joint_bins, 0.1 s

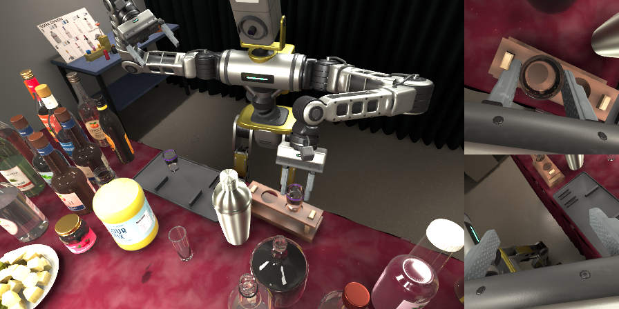R joints 98 80 -34 111 -40 92 6, 281 -250 364, 32 75 -58, 83 -52 -20, 110. L joints 109 52 -95 108 -97 82 56, 504 215 127, 43 -1 -90, -2 -100 0, 48. Torso joints 407. Base. Camera 965 272 694, -66 -31 -68, -35 93 -9

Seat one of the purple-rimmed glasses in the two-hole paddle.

128 128 128 128 128 128 128 255 125 128 127 129 125 125 129 103 128 128 128 128
